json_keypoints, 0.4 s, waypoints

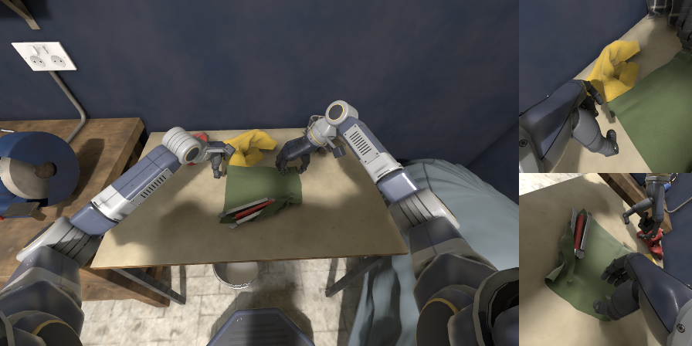R 563 -142 863, 0 -1 -100, -1 100 -1, 40, tips 15 19 124, 21 74 125, 4 74 125, -13 75 122, -28 77 109. L 589 94 870, 0 -12 -99, -98 21 -2, 33, tips 16 -13 112, 16 -78 110, 6 -44 74, -10 -40 66, -21 -39 60. Base. Head -3 50. Camera 111 -4 1402, 64 -3 -77, -5 -100 0
{"right": {"points": [563.0, -141.1, 982.8, 562.9, -171.8, 863.0, 562.5, -111.9, 862.7], "thumb": [15.0, 19.4, 124.4], "index": [21.2, 74.3, 125.4], "middle": [3.9, 74.3, 125.3], "ring": [-12.6, 74.7, 121.7], "little": [-27.9, 77.0, 109.1]}, "left": {"points": [589.0, 108.7, 988.9, 563.1, 99.5, 869.1, 614.4, 88.5, 870.4], "thumb": [15.6, -13.1, 112.0], "index": [16.0, -77.7, 109.7], "middle": [6.3, -43.5, 74.2], "ring": [-9.7, -40.5, 66.0], "little": [-21.1, -39.2, 59.6]}, "base": [0.0, 0.0, 0.000], "head": [-0.054, 0.872]}

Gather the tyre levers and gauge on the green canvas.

{"right": {"points": [515.9, -147.0, 986.3, 516.3, -177.8, 866.5, 514.4, -117.7, 866.1], "thumb": [15.1, 19.1, 124.4], "index": [21.1, 74.7, 125.3], "middle": [4.0, 74.4, 125.3], "ring": [-12.5, 74.8, 121.7], "little": [-27.9, 77.2, 109.1]}, "left": {"points": [541.3, 119.6, 995.7, 520.9, 94.4, 878.3, 562.8, 94.0, 878.6], "thumb": [17.0, -21.3, 106.2], "index": [17.2, -70.6, 107.4], "middle": [5.3, -43.5, 74.2], "ring": [-9.7, -39.5, 66.0], "little": [-21.1, -38.2, 59.6]}, "base": [0.2, 0.0, 0.000]}
